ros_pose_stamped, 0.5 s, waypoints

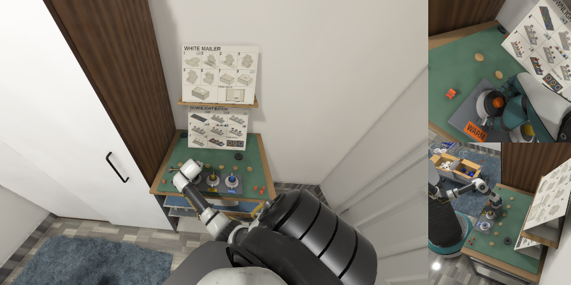R 488 -306 57, -1 0 -100, 76 -65 -1, 42, tips 15 7 124, 15 86 126, 7 43 74, -10 41 64, -22 39 57. Base. Head -43 42. Camera 53 -60 754, 54 -51 -67, -68 -73 0
pose: {position: {x: 0.4880, y: -0.3064, z: 0.0575}, orientation: {x: -0.909, y: -0.416, z: 0.006, w: 0.002}}
gripper: {position: 0.0424}
thumb: {thumb_x: 0.0148, thumb_y: 0.0072, thumb_z: 0.1244}
index: {index_x: 0.0146, index_y: 0.0857, index_z: 0.1255}
middle: {middle_x: 0.0066, middle_y: 0.0435, middle_z: 0.0736}
ring: {ring_x: -0.0098, ring_y: 0.0412, ring_z: 0.0642}
little: {little_x: -0.0217, little_y: 0.0391, little_z: 0.0570}
base: {forward: 0.0000, left: 0.0000, turn_left: 0.000}
head: {pan: -0.749, tilt: 0.732}

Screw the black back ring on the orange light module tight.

pose: {position: {x: 0.4882, y: -0.3057, z: 0.0570}, orientation: {x: -0.557, y: -0.831, z: 0.000, w: 0.002}}
gripper: {position: 0.0426}
thumb: {thumb_x: 0.0147, thumb_y: 0.0069, thumb_z: 0.1244}
index: {index_x: 0.0145, index_y: 0.0853, index_z: 0.1256}
middle: {middle_x: 0.0066, middle_y: 0.0435, middle_z: 0.0738}
ring: {ring_x: -0.0097, ring_y: 0.0400, ring_z: 0.0662}
little: {little_x: -0.0215, little_y: 0.0390, little_z: 0.0595}
base: {forward: 0.0001, left: 0.0000, turn_left: 0.000}
